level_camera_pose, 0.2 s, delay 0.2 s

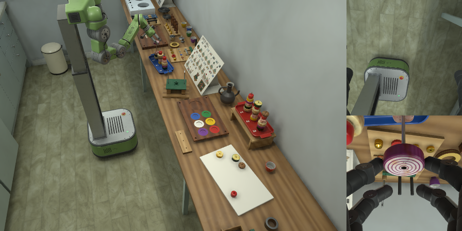R -131 1099 1984, 52 82 23, -40 0 92, 43, tips 18 -29 147, 18 29 147, -18 22 145, -18 -23 145. L -734 1133 2483, 0 100 0, 93 0 37, 126, tips 18 74 147, 18 -74 147, -18 -74 147, -18 74 147. Base. Camera 2141, 0 71 70, 100 0 0
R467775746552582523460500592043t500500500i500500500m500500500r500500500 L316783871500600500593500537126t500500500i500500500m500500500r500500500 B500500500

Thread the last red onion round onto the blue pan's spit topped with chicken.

R467788746553582523460500592028t500505499i500493498m500500501
